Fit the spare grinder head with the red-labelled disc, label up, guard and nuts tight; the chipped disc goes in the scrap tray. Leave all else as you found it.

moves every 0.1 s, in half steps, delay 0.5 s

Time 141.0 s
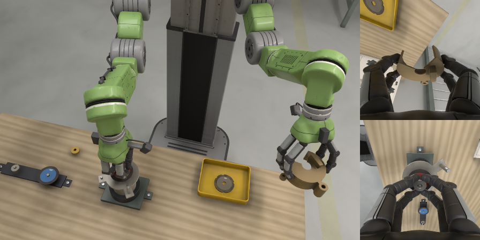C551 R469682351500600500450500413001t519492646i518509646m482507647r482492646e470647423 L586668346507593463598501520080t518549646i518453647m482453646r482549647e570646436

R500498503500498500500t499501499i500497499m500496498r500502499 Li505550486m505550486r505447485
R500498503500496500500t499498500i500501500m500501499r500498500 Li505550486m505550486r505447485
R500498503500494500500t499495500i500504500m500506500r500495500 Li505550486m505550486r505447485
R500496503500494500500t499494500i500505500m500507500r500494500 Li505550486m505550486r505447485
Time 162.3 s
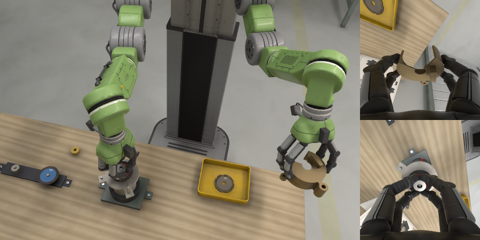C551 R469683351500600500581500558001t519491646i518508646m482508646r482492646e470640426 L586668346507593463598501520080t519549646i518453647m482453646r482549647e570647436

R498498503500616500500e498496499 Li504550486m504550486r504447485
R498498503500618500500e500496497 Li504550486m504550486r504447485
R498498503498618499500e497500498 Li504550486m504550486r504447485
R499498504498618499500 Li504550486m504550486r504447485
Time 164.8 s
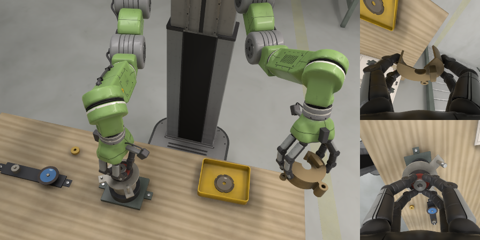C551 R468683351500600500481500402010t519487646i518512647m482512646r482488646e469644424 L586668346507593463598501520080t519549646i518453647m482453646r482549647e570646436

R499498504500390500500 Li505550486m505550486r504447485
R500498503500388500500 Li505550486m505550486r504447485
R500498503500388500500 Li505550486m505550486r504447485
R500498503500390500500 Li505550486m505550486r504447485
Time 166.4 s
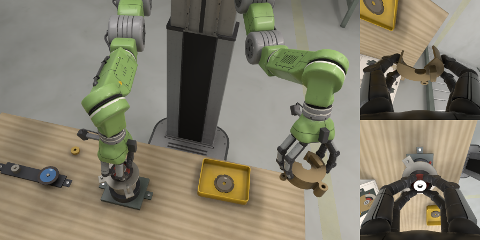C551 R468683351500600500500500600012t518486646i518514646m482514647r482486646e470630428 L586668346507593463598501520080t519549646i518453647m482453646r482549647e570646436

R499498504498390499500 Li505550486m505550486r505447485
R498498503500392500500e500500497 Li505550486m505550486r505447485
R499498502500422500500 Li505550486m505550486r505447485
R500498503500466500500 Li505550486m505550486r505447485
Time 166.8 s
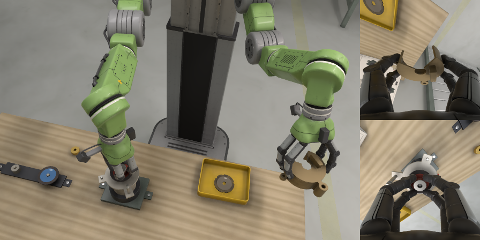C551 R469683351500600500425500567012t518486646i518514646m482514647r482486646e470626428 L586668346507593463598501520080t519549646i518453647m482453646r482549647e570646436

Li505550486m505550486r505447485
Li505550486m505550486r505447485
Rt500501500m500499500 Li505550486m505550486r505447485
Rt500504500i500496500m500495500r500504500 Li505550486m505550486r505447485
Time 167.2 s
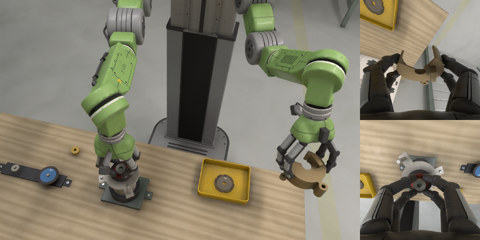C551 R469683351500600500400500497012t518486646i518514646m482514647r482486646e470626428 L586668346507593463598501520080t519549646i518453647m482453646r482549647e570647436

R499500502498504499500t500504500 Li505550486m505550486r505447485
R499500502498506499500t500502500i500496500m500495500 Li505550486m505550486r505447485
R498500503500506500500t500499500i500495500m500495500r500504500 Li505550486m505550486r505447485
R498500503500534500500i500495500m500494500 Li505550486m505550486r505447485
R500500503500576500500i500495500r500505500 Li505550486m505550486r505447485
R500500503500600500500i500495500m500497499r500505500 Li505550486m505550486r505447485
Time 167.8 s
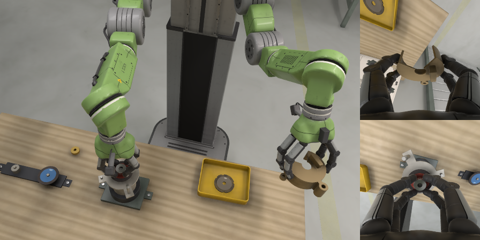C551 R469683351500600500400500497009t518487647i518513646m482512647r482487646e470626428 L586668346507593463598501520080t519549646i518453647m482453646r482549647e570647436

R500500503500606500500r500505500 Li505550486m505550486r505447485
R500500503500606500500t500504499i500495498m500492497r500505498 Li505550486m505550486r505447485
R499500502500606500500t500507497i500490495m500487494r500509495 Li505550486m505550486r505447485
R499500502500606500500t500509496i500487493m500484493r500512493 Li505550486m505550486r505447485
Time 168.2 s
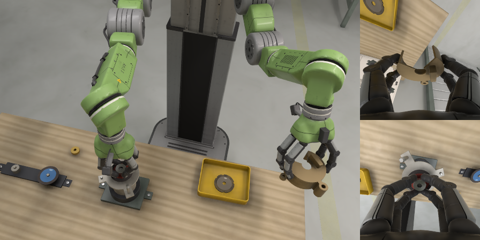C551 R468683351500600500401500517006t518487647i518508647m482509648r482490647e470628428 L586668346507593463598501520080t519549646i518453647m482453646r482549647e570647436

R499500502500606500500 Li505550486m505550486r505447485
R499498502500606500500r500512495 Li505550486m505550486r505447485
R499498502500608500500t500506498 Li505550486m505550486r505447485
R497498500500608500500 Li505550486m505550486r505447485
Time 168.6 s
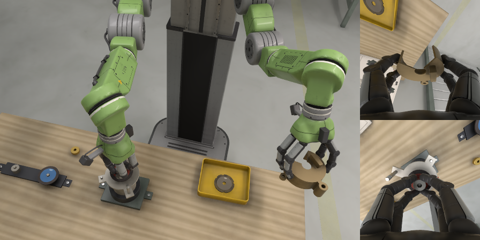C551 R469683351500600500442500582003t518488647i518507648m482508648r482492647e470632427 L586668346507593463598501520080t519549646i518453647m482453646r482549647e570647436

R497498500500606500500 Li505550486m505550486r505447485
R497498500500606500500 Li505550486m505550486r505447485
R497498500500606500500 Li505550486m505550486r505447485
R496498502500606500500 Li505550486m505550486r505447485
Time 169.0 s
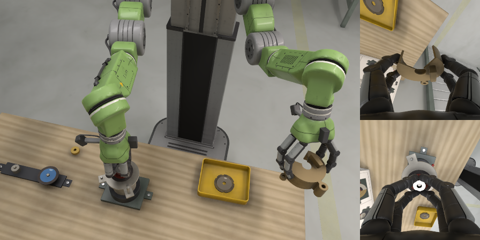C551 R469683351500600500518500598000t519490645i518505646m482506647r482492646e470636427 L586668346507593463598501520080t519549646i518453647m482453646r482549647e570647436

R496498502500606500500 Li505550486m505550486r505447485
R496498502502608501500 Li505550486m505550486r505447485
R496498502502606501500 Li505550486m505550486r505447485
R496498505500594500500 Li505550486m505550486r505447485
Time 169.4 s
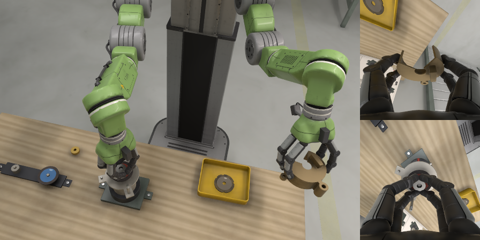C551 R469683351500600500583500555000t519491645i518505646m482506647r482492646e470640426 L586668346507593463598501520080t519549646i518453647m482453646r482549647e570647436

R496498505500578500500e500504497 Li505550486m505550486r505447485
R496498505500570500500 Li505550486m505550486r505447485
R496498505500568500500 Li505550486m505550486r505447485
R496498505500568500500 Li505550486m505550486r505447485
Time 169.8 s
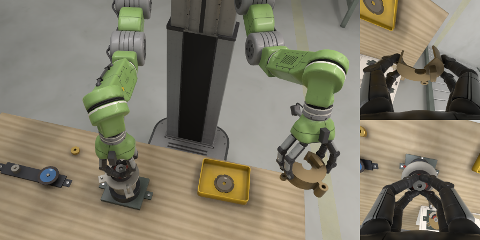C551 R469683351500600501598500479000t519491645i518505646m482506647r482492646e470643424 L586668346507593463598501520080t519549646i518453647m482453646r482549647e570647436

R496496505500566500500 Li505550486m505550486r505447485
R498496506500566500500 Li505550486m505550486r505447485
R498496506500568500500 Li505550486m505550486r505447485
R498496506500556500500t500506497i500492496m500485493 Li505550486m505550486r505447485
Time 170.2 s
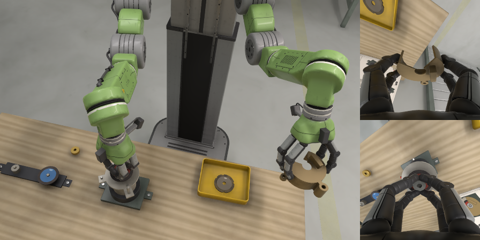C551 R469683350500600501565500424000t519491645i518503645m482505647r482496645e470645424 L586668346507593463598501520080t519549646i518453647m482453646r482549647e570647436

R499498504500476500500 Li505550486m505550486r505447485
Li505550486m505550486r505447485
Rm500487494 Li505550486m505550486r505447485
R498498506 Li505550486m505550486r505447485
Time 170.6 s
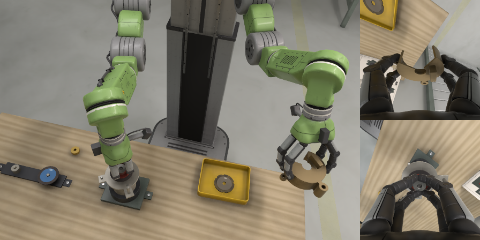C551 R469683350500600500528500404000t519490646i518501645m482507647r482498645e470647423 L586668346507593463598501520080t519549646i518453647m482453646r482549647e570647436

Li505550486m505550486r505447485
Rt499502499i500494497m500491496r500505497 Li505550486m505550486r505447485
R498496506t499492501i500507500m500505499r500493500 Li505550486m505550486r505447485
R498494506t499482502i500522501m500520500r500479501 Li505550486m505550486r505447485
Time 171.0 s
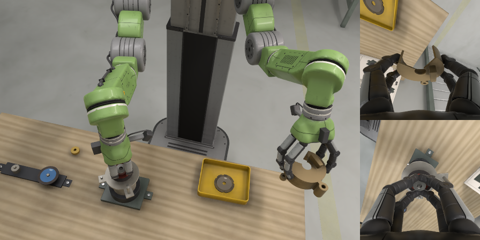C551 R469683350500600500533500406000t519492645i518503645m482504646r482496645e470646423 L586668346507593463598501520080t519549646i518453647m482453646r482549647e570647436

Rt499479501i500526501m500525500r500475501 Li505550486m505550486r505447485
Ri500526501m500525500r500475501 Li505550486m505550486r505447485
R500496503t500494500i500513500m500513500r500488500 Li505550486m505550486r505447485
R499490502i500504500m500504500r500496500 Li505550486m505550486r505447485
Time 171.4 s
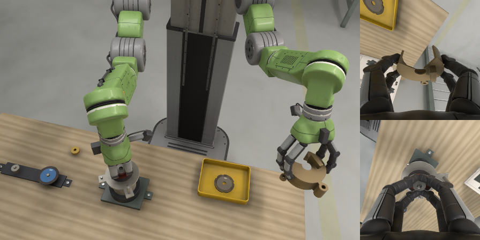C551 R469683350500600500532500405000t519492645i518503645m482504646r482495645e470646423 L586668346507593463598501520080t519549646i518453647m482453646r482549647e570647436

R499478502r500501500 Li505550486m505550486r505447485
R495464506497494500500m500499500 Li505550486m505550486r505447485
R490452515492484501500i500499500 Li505550486m505550486r505447485
R476454527481464505500 L491496505i505550486m505550486r505447485
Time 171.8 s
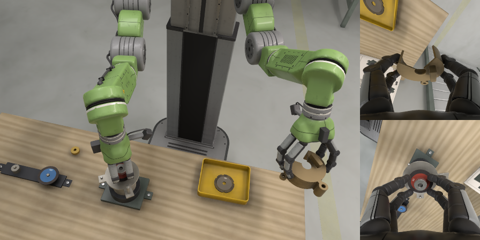C551 R469683351500600500532500405043t518471646i518529646m482529646r482471646e470646423 L586668346507593463598501520080t519549646i518453647m482453646r482549647e570646436

R461472540467438510500 L478496505499500502500i505550486m505550486r505447485
R449490552464420517500 L455496505499500504500i505550486m505550486r505447485
R444504558467414525500 L428496507499502507500i505550486m505550486r505447485
R443518557477414533500 L403496507500502510500i505550486m505550486r505447485
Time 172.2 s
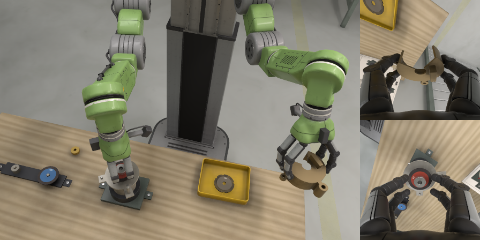C551 R468676351500600497538498407044t518470646i518531646m482531646r482470646e469643425 L586668346507593463598501520080t519549646i518453647m482453646r482549647e570647436

R442534554489414537500 L388496506501502511500i505550486m505550486r505447485
R444546552497412539500 L384498505500504513500i505550486m505550486r505447485
R444554552506412541500 L381496506500504513500i505550486m505550486r505447485
R442556554511414541500 L380494507500502513500i505550486m505550486r505447485
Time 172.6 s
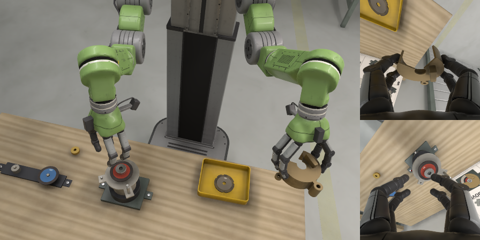C551 R458672361496596471581486443044t519470646i518530646m482531646r482470646e467654443 L577668347504593463598504520080t519549646i518453647m482453646r482549647e568647437

R442554554513414541500 L381494508502502514500i505550486m505550486r505447485
R445550554513416538500 L383494507502504514500i505550486m505550486r505447485e472496483
R449544552513422536500 L383494507501504511500i505550486m505550486r505447485
R455534544512432533500 L381494508500502510500i505550486m505550486r505447485
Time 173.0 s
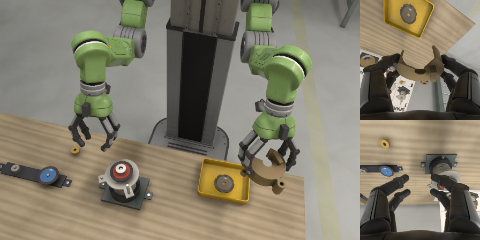C551 R447680370493593463600507497044t519470646i518530646m482531646r482470646e466661460 L555668347497593464598511518080t519549646i518453647m482453646r482549647e564648436

R464528536511444529500 L381496508501502508500i505550486m505550486r505447485
R475518526508458519500 L381494506500500503500i505550486m505550486r505447485
R484512518506474512500 L381496506499500494500i505550486m505550486r505447485
R491506511502486507500 L380496507497498488500i505550486m505550486r505447485
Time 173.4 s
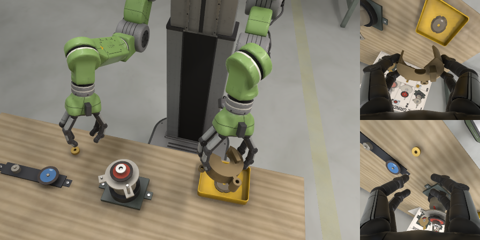C551 R435691381488593466576531557044t519470646i518530646m482531646r482470646e467663471 L529667348488593465597519517080t519549646i518453647m482453646r482549647e558648432

L380498507498498480500i505550486m505550486r505447485
R500498503 L388498506498496480500i505550486m505550486r505447485
L403498507498496480500i505550486m505550486r505447485
L427502506497498485500i505550486m505550486r505447485
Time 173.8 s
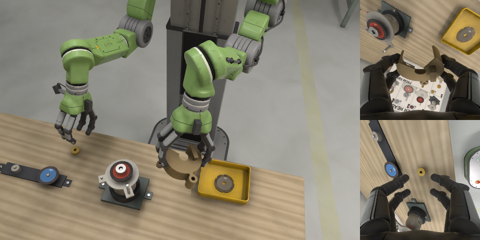C551 R427697388485593467543536583044t519470646i518530646m482531646r482470646e469663475 L503666350486593466596521517080t519549646i518453647m482453646r482549647e546646426

L452510503497500490500i505550486m505550486r505447485
L476516501498500496500i505550486m505550486r505447485
L493518502i505550486m505550486r505447485
L503514502i505550486m505550486r505447485
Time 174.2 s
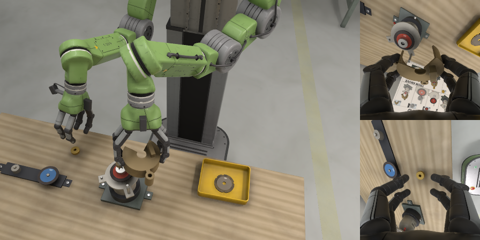C551 R426697389484593467539537585044t519470646i518530646m482531646r482470646e469663475 L478667351501594465598507520080t519549646i518453647m482453646r482549647e528637421

Li505550486m505550486r505447485
Li505550486m505550486r505447485
Li505550486m505550486r505447485
Li505550486m505550486r505447485
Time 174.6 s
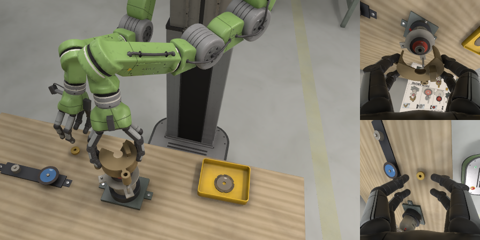C551 R426697389484593467539537585044t519470646i518530646m482531646r482470646e469663476 L468670351508593464598500521080t519549646i518453647m482453646r482549647e521635420

Li505550486m505550486r505447485
L504498501i505550486m505550486r505447485
R506498499 L507498501i505550486m505550486r505447485
Li505550486m505550486r505447485
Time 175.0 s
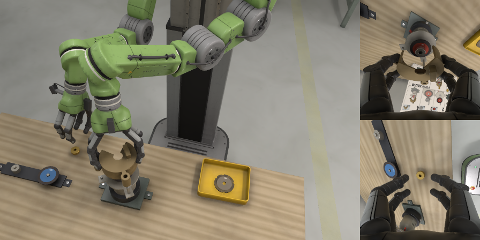C551 R426697389484593467539537585044t519470646i518530646m482531646r482470646e469663475 L468671351507593464598500520080t519549646i518453647m482453646r482549647e522636420

R504498501 Li505550486m505550486r505447485
Li505550486m505550486r505447485
Li505550486m505550486r505447485
Li505550486m505550486r505447485
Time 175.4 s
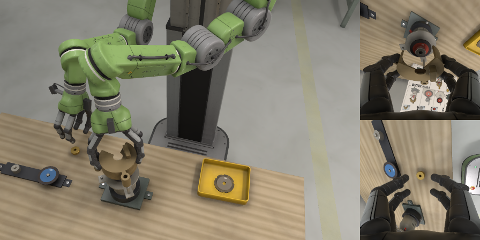C551 R427697389484593467539537585044t519470646i518530646m482531646r482470646e469663475 L469672351507593464598500520080t519549646i518453647m482453646r482549647e522636420

L503500502i505550486m505550486r505447485
L502504501i505550486m505550486r505447485
L502506501i505550486m505550486r505447485
L503508502i505550486m505550486r505447485
L503508502498500499500i505550486m505550486r505447485
L503508502i505550486m505550486r505447485
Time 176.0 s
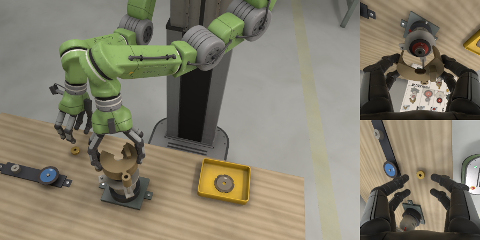C551 R427697389484593467539536585044t519470646i518530646m482531646r482470646e469663475 L469672351507593464598500520080t519549646i518453647m482453646r482549647e522636420

L502504501i505550486m505550486r505447485
Li505550486m505550486r505447485
Li505550486m505550486r505447485
Li505550486m505550486r505447485
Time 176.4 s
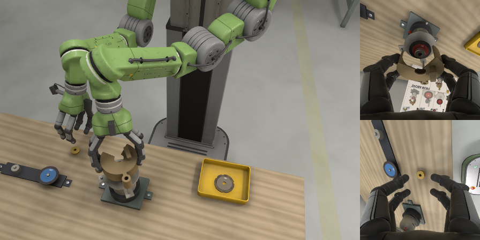C551 R427697389484593467539536585044t519470646i518530646m482531646r482470646e469663475 L469674351508593464598500520080t519549646i518453647m482453646r482549647e522637420

Re498512493 Li505550486m505550486r505447485e498510496
L504506501i505550486m505550486r505447485
L504516501i505550486m505550486r505447485
L504520501i505550486m505550486r505447485
L506526502i505550486m505550486r505447485
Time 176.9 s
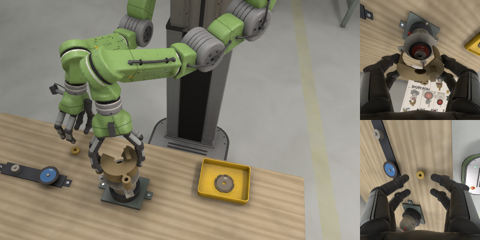C551 R427697389484593467539536585044t519470646i518530646m482531646r482470646e469663475 L469675351508593464598500520080t519549646i518453646m482453646r482549647e522638420

L504524501i505550486m505550486r505447485
L504516501i505551486m505551486r505447485
L504512501i505551486m505550486r505447485
L504512501i505551486m505550486r505447485
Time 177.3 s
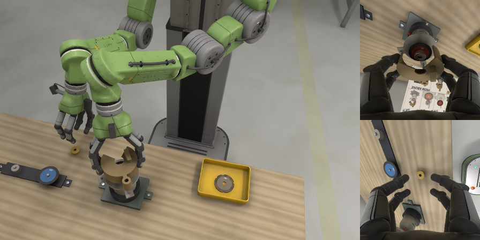C551 R427697389484593467539537585044t519470646i518530646m482531646r482470646e469665475 L469678351508593463598500520080t519549646i518452646m482453646r482549646e522640420

L504510501i505551486m505550486r505447485
L504510501i505551486m505551486r505447485
Li505551486m505550486r505447485
L504504501i505551486m505551486r505447485
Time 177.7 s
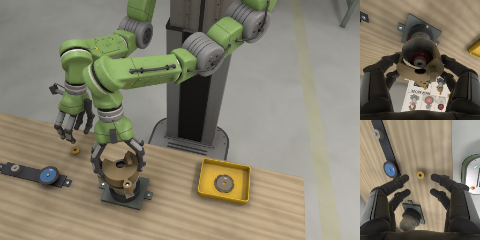C551 R427697389484593467539536585044t519470646i518530646m482531646r482470646e469665475 L469682351508593464598500520080t519549646i518452647m482452646r482549646e523642421

Li505551486m505551486r505447485
Li505551486m505551486r505447485
L503498502500500500500i505551486m505551486r505447485
Li505551486m505551486r505447485
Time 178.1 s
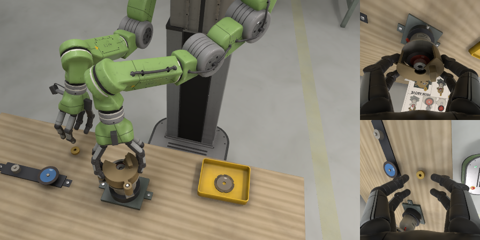C551 R427697389484593467539537585044t519470646i518530646m482531646r482470646e469665475 L469684351507593463598500520080t519549646i518452646m482452646r482549646e523644421

Li505550486m505551486r505447485
Li505551486m505551486r505447485
Lt499470497i503548488m503548488r503450487
R501502498506500499500t500506500i500494500m500494500r500505500 Lt499485500i503525498m503525498r503474498
R499510494514500496500t500511500i500489500m500489500r500511500 Lt500501500i500500501m500500501r500500501
R495522483524500489500t500502500i500497500m500497500r500502500 Li500499500m500499500r500501500
R490532477535500482500t500505498i500492498m500492498r500508498 Lt500502500i500499500m500499500r500501500
R490534477536500483500t500503500i500497500m500497500r500502500 Lt500502500i500499500m500499500r500502500
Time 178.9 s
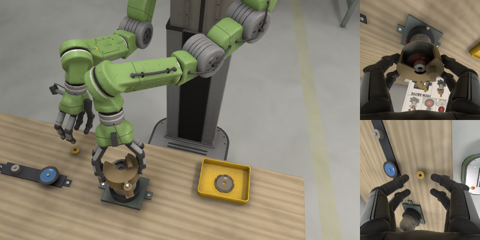C551 R427697389484593467539536585044t519470646i518530646m482531646r482470646e469665475 L469684351507593464598500520080t519549646i518452646m482452646r482549646e523643421

R494532482531500486500i500496501m500496501r500503501 Lt500503500i500498500m500499500r500503500
R499530489520500490500r500502501 Lt500509500i500492500m500492500r500509500
R501528496508500496500t500502499i500496499m500496499r500504499 Lt500511500i500489500m500489500r500511500
R503524502t500500501i500499500m500499500r500502500 Lt500508500r500507500
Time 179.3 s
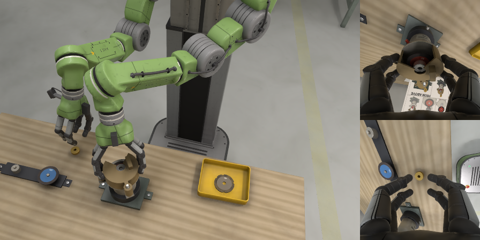C551 R426702387490598480541522589031t518477646i518523646m482524646r482476646e463662463 L469684351507593464598500520085t519550646i518449647m482449647r482551647e523643421

R502518504t500500501 Lt500503500
R502510501t500499501
R502504501500500500500
hold
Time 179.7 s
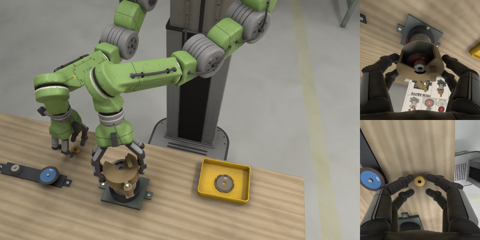C551 R424709383500600500542500591023t518481646i518519647m482520647r482480646e458659452 L469685351508593464598500520097t519557647i518444647m482445647r482557647e523643421

hold
Rt500502500i500499500m500499500 L503496502
Rt500506500i500495500m500495500r500504501 L504486501
L504474501
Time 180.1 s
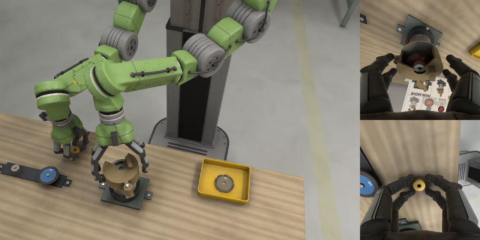C551 R424713384500600500542500591022t519481647i518519647m482519647r482481646e458660452 L469684351508593464598500520109t519562647i518438647m482438647r482562647e523643421

Rt500506500i500495500m500495500r500505500 L504454501
Rt500506500i500495500m500495500r500506500 L507436501
Rt500506500i500495500m500495500r500506500 L524438501501500508500
Rt500506500i500495500m500495500r500506500 L550452498504502518500
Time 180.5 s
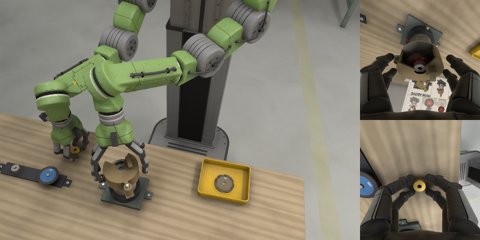C551 R424713384500600500542500591020t519482647i518518647m482519647r482481646e458660453 L469684351508593464598500520109t519563647i518438647m482438647r482562647e523643421

Rt500505500i500494500m500497500r500507500 L585474496505506529500
Rt500504499i500494499m500500499r500501499 L611488495504506534500
R504498501t500504498i500496498m500495498r500505497 L621496496502504527500
Rt500506497i500493496m500491496r500508496 L619498494502502517500
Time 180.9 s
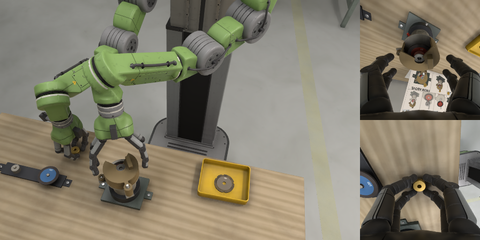C551 R424713384500600500542500591005t519491647i518511647m482512647r482488647e458660452 L471672351505593464598503520109t519562647i518438647m482438647r482562647e524640420

L616502495501500506500
Rr500508497 L613502495499500494500
L613502495499498489500
L613502495499498489500
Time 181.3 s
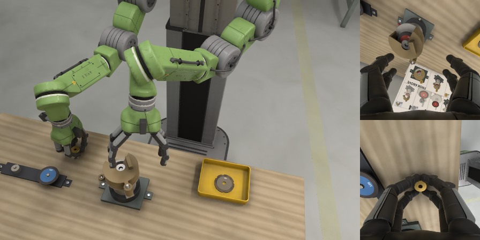C551 R425713384500600500542500591000t519494647i518508647m482511647r482490647e458660452 L488668350485593466596521517109t519562647i518438647m482438647r482562647e542649424

Re500502497 L609502497499498489500e534494522
L599500497499496489500
L581500497
L562500498501498493500
